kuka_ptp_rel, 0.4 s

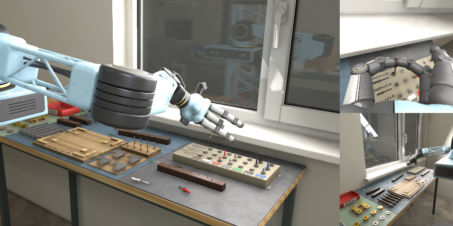R joints 94 95 78 123 -150 63 153, 667 -418 108, 66 -40 -64, -39 -91 17, 0, tips 0 -14 158, 30 94 177, 0 8 160, -30 95 176. Torso joints 514. Camera -450 -945 509, 80 53 -27, 55 -83 2

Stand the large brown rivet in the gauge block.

PTP_REL {A1 3.30, A2 -4.03, A3 -2.32, A4 -1.74, A5 8.06, A6 -17.69, A7 -13.36}
GRIP(0.2)
